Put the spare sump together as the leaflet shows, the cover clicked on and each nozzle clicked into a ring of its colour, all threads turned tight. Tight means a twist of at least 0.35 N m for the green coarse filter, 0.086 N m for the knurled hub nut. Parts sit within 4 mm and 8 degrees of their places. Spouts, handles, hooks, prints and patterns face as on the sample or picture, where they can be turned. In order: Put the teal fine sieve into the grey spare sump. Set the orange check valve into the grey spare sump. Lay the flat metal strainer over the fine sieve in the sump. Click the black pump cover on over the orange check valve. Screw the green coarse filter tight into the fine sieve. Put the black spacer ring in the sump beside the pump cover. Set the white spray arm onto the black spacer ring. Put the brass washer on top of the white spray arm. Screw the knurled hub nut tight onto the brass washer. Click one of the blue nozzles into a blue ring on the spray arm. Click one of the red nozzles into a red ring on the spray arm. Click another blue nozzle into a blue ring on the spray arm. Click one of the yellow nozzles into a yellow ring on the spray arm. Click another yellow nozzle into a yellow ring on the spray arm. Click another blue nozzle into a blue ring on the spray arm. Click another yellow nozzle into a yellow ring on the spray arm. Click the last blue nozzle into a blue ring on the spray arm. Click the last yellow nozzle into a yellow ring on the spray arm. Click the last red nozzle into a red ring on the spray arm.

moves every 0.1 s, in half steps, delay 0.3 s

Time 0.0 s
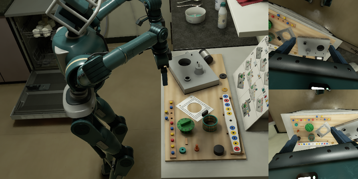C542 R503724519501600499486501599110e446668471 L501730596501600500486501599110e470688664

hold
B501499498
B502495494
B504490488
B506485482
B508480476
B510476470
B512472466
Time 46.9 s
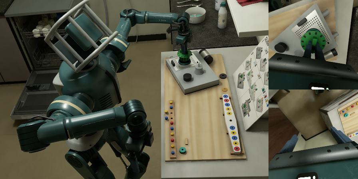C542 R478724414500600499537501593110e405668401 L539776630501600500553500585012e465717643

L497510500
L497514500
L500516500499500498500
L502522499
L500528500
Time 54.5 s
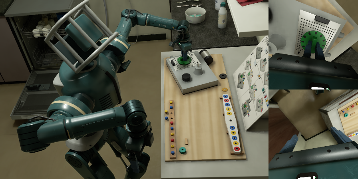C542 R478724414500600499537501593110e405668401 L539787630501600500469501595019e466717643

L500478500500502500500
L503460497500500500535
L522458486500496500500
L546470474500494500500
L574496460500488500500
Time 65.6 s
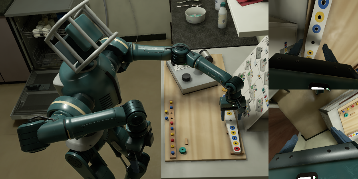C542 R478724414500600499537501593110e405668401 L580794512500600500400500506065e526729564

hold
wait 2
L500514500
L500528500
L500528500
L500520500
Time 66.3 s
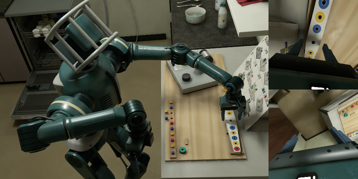C542 R478724414500600499537501593110e405668401 L580794512501600499400501506065e526729564

L500512500
L500506500502500499474
hold
hold
hold
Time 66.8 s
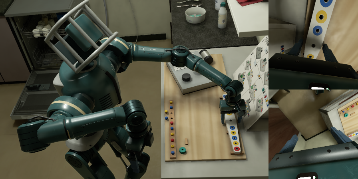C542 R478724414500600499537501593110e405668401 L580799512501600500400501506065e526731563

hold
hold
L500498500
L500486500
L498466504
L494438524
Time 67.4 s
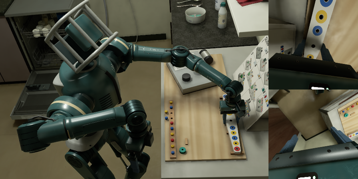C542 R478724414500600499537501593110e405668401 L580799512501600500400501506049e526731563

L486420551
L477428583498500501500
L471448607
L467464618e473474618
L467474615501490502500
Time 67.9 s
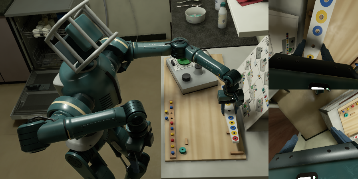C542 R478724414500600499537501593110e405668401 L577784522502600500400502506049e526724578

L471482601501454502500
L475488585500416500500
L480490572500398500500
L482490565500394500500
L484488561498394501500
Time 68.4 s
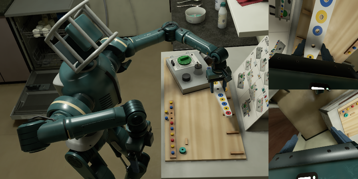C542 R478724414500600499537501593110e405668401 L569777551502600500404501473049e517720605

L484490558498394501500
L483490557501394502500
L483490554501394502500e470492536
L485490553500396500500e469490535
L486490554500394500500
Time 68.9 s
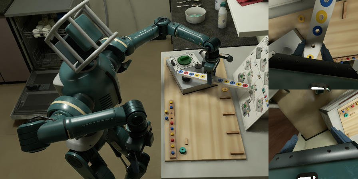C542 R478724414500600499537501593110e405668401 L565775567501600500471500404049e508719618

L484490556500396500500
L484490556500394500500
L483490557500394500500
L483490560500396500500
L483490563501396502500
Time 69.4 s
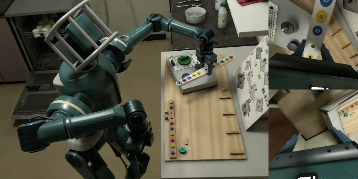C542 R478724414500600499537501593110e405668401 L560772582501600499565499424049e499718627

L483490563501398502500
L484500558500412500500
L486512549500434500500
L492510528500462500500
hold
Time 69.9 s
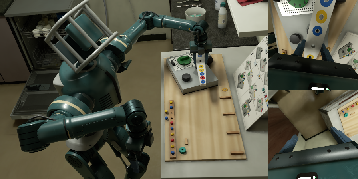C542 R478724414500600499537501593110e405668401 L556770599501600500600499507049e489718634

hold
hold
hold
hold
L500502500
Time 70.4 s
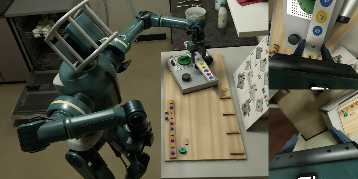C542 R478724414500600499537501593110e405668401 L555772602501600500597499524049e487718635

L500506500
L498510501
L498512501
L500510500
L500510500
L500512500
L500512500
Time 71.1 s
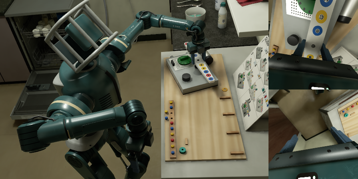C542 R478724414500600499537501593110e405668401 L555774603501600500597499524049e486718635

L500510500
L500510500
L500510500
L500510500
L500510500
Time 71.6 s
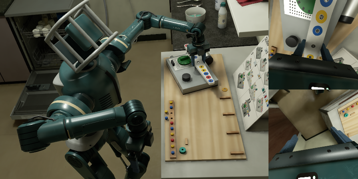C542 R478724414500600499537501593110e405668401 L555777603501600500597499524049e487719635

L500508500
L500504500
hold
hold
L500500500500500500510
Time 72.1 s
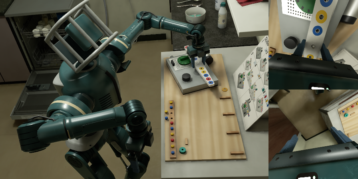C542 R478724414500600499537501593110e405668401 L555780603501600500597499524049e487719635

L500500500500500500508
hold
hold
L499496498
L499480498
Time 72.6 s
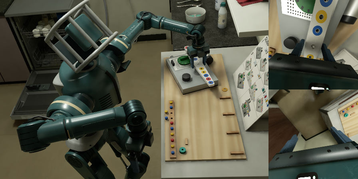C542 R478724414500600499537501593110e405668401 L555780603501600500597499524057e487719635

L505464496500498500485
L520452483
L538454465500500500500
Re498500501 L560474443e566492457
L575498428
